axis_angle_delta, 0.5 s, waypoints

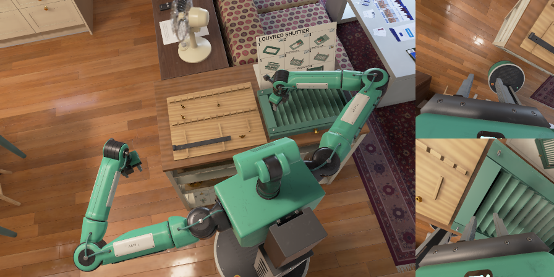R 495 -346 113, 0 -2 -100, 41 -91 1, 39. L 424 420 270, 0 0 -100, -1 -100 0, 52. Base. Camera -218 244 1504, 45 -12 -88, -43 -90 -10

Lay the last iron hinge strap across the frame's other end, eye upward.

right position: 2.0 20.2 0.0; rotation: 0.00 0.00 1.00 21.6
left position: 0.0 0.1 -0.1; rotation: -0.98 -0.16 0.07 0.1
base: 0.0 0.0 0.0
